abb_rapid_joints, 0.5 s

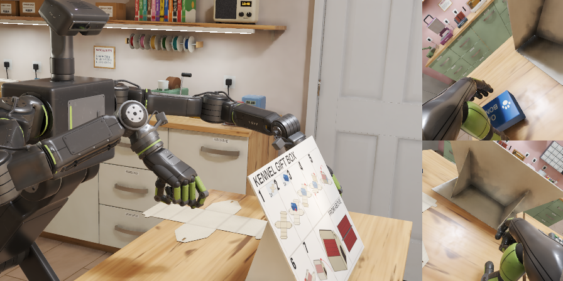R joints 73 55 -60 120 -121 85 -117, 485 -192 132, 0 13 -99, 100 -2 0, 29, tips 16 17 107, 16 77 107, 6 44 75, -10 40 66, -22 39 60. L joints 85 34 -88 63 -111 54 -150, 686 239 51, 0 0 -100, -100 7 0, 89, tips 15 5 125, 21 -99 125, 4 -99 125, -12 -100 122, -27 -97 106. Torso joints 384. Base. Camera 979 -1189 529, -39 90 -22, 92 40 3
T_ROB_R: MoveAbsJ [72.8,54.8,-60.2,120.1,-120.6,84.6,-117.4], vmax, fine, tool0;
T_ROB_R: g_MoveTo 29.0;
T_ROB_R: Set_thumb [15.7,16.6,106.8];
T_ROB_R: Set_index [16.2,77.4,107.0];
T_ROB_R: Set_middle [6.2,43.8,74.6];
T_ROB_R: Set_ring [-9.7,39.9,66.4];
T_ROB_R: Set_little [-21.6,39.3,59.8];
T_ROB_L: MoveAbsJ [85.2,34.5,-87.8,62.6,-110.9,54.2,-150.1], vmax, fine, tool0;
T_ROB_L: g_MoveTo 89.4;
T_ROB_L: Set_thumb [15.1,5.4,124.7];
T_ROB_L: Set_index [21.0,-99.1,125.1];
T_ROB_L: Set_middle [4.0,-98.9,125.3];
T_ROB_L: Set_ring [-12.5,-100.1,121.6];
T_ROB_L: Set_little [-27.2,-97.0,105.6];
Set_torso [384.0];
Set_base [0.0,0.0,0.0];

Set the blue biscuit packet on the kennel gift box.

T_ROB_R: g_MoveTo 29.2;
T_ROB_R: Set_thumb [15.6,16.4,106.7];
T_ROB_R: Set_index [16.3,77.4,106.9];
T_ROB_R: Set_ring [-9.7,39.9,66.5];
T_ROB_R: Set_little [-21.3,39.5,60.0];
T_ROB_L: MoveAbsJ [83.0,34.2,-88.4,62.0,-112.1,51.7,-149.3], vmax, fine, tool0;
T_ROB_L: g_MoveTo 89.5;
T_ROB_L: Set_thumb [15.2,5.9,124.7];
T_ROB_L: Set_index [21.0,-99.3,125.0];
T_ROB_L: Set_middle [4.0,-99.1,125.2];
T_ROB_L: Set_ring [-12.5,-99.9,121.6];
T_ROB_L: Set_little [-27.1,-97.0,105.6];
Set_base [-0.1,0.0,0.0];
